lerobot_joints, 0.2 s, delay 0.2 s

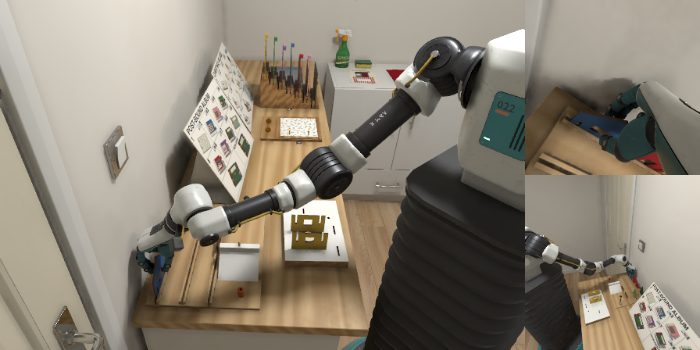R joints 38 18 46 -7 -54 36, 598 -469 69, 0 0 -100, 76 -65 0, 18, tips 15 30 124, 24 63 125, 7 64 126, -10 41 66, -21 39 59. Torso joints 457. Base. Camera 804 209 810, -51 -64 -57, -79 62 0
{"j1.pos": 37.7, "j2.pos": 17.7, "j3.pos": 46.2, "j4.pos": -7.3, "j5.pos": -53.7, "j6.pos": 36.3, "grip.pos": 19, "thumb_x.pos": 15.2, "thumb_y.pos": 30.1, "thumb_z.pos": 124.4, "index_x.pos": 23.8, "index_y.pos": 62.7, "index_z.pos": 125.0, "middle_x.pos": 6.7, "middle_y.pos": 63.6, "middle_z.pos": 125.6, "ring_x.pos": -10.1, "ring_y.pos": 40.6, "ring_z.pos": 65.6, "little_x.pos": -21.4, "little_y.pos": 39.0, "little_z.pos": 59.2, "t1.pos": 456.6, "forward.pos": 0.0, "left.pos": 0.0, "turn_left.pos": 0.0}

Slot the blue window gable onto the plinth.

{"j1.pos": 37.7, "j2.pos": 17.7, "j3.pos": 46.3, "j4.pos": -7.3, "j5.pos": -53.7, "j6.pos": 36.3, "grip.pos": 8, "thumb_x.pos": 15.2, "thumb_y.pos": 35.1, "thumb_z.pos": 124.4, "index_x.pos": 23.7, "index_y.pos": 58.7, "index_z.pos": 125.0, "middle_x.pos": 6.8, "middle_y.pos": 57.6, "middle_z.pos": 125.6, "ring_x.pos": -10.1, "ring_y.pos": 40.9, "ring_z.pos": 65.4, "little_x.pos": -21.1, "little_y.pos": 39.1, "little_z.pos": 59.2, "t1.pos": 456.6, "forward.pos": -0.1, "left.pos": 0.1, "turn_left.pos": 0.0}
